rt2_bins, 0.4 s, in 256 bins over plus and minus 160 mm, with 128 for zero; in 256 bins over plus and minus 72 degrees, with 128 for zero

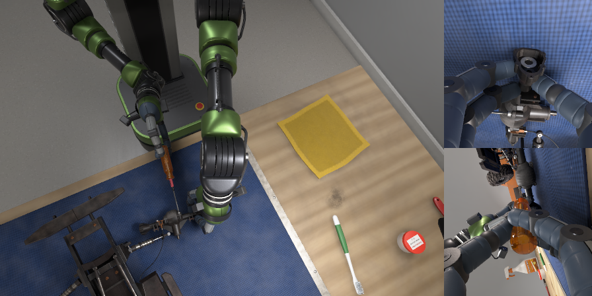R 580 -157 58, 98 -14 -11, -9 16 -98, 2, tips 0 -11 144, 12 0 144, -12 17 145. L 745 -137 28, -15 -28 -95, 98 -14 -12, 9, tips 0 20 144, 12 -9 144, -12 -4 145. Camera 847 -165 722, -30 21 -93, 44 90 6

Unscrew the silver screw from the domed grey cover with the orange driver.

0 127 128 124 218 120 113 255 128 135 122 128 122 125 128 123 122 128 128 128 128 128 128 255 128 128 128 128 128 128 128 128 128
